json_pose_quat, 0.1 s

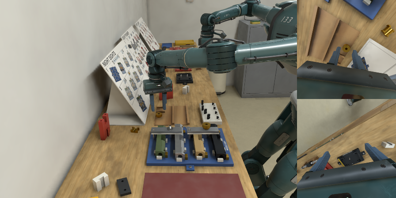R 390 -330 123, 0 0 -100, 15 99 0, 110. L 577 129 46, 0 0 -100, 92 38 0, 37. Base. Camera 387 1065 510, 22 -89 -41, -98 -21 -6
{"right": {"position": [0.390, -0.330, 0.123], "rotation": [0.001, 0.074, 0.997, -0.002], "gripper": 0.110}, "left": {"position": [0.577, 0.129, 0.046], "rotation": [0.002, -0.555, -0.832, -0.001], "gripper": 0.037}, "base": [0.000, 0.000, 0.000]}

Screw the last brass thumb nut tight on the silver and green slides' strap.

{"right": {"position": [0.391, -0.330, 0.123]}, "left": {"position": [0.577, 0.129, 0.041]}}
